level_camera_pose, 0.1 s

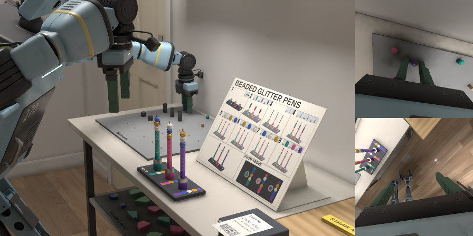R -132 321 1177, 0 100 0, -11 0 -99, 110. L 41 628 2156, 4 100 2, 48 0 -88, 28. Base. Camera 1454, 0 30 96, 100 0 0
R467580544500600500489500401110 L510657789504600502548500412028 B500500500

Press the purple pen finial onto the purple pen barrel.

hold
